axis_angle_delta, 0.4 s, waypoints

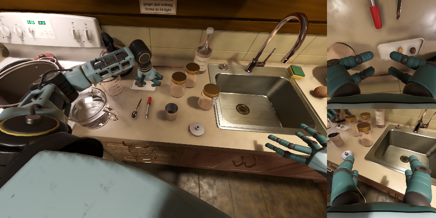R 450 -270 163, 63 62 -47, 71 -71 0, 112, tips 19 -66 131, 19 66 131, -19 66 131, -19 -66 131. L 529 318 79, 25 4 -97, -15 99 0, 28, tips 19 22 109, 19 -22 109, -19 -22 109, -19 22 109. Base. Head 27 56. Camera 116 31 577, 49 25 -83, 45 -89 0

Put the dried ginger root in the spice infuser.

right position: 0.0 0.0 0.0; thumb: 0.0 0.0 0.0; index: 0.0 0.0 0.0; middle: 0.0 0.0 0.0; ring: 0.0 0.0 0.0
left position: 3.1 7.6 -2.5; rotation: -0.14 0.99 -0.08 14.4; gripper: 2.9; thumb: 0.0 0.1 0.0; index: 0.0 0.0 0.0; middle: 0.0 0.0 0.0; ring: 0.0 0.0 0.0
base: 0.0 0.0 0.0
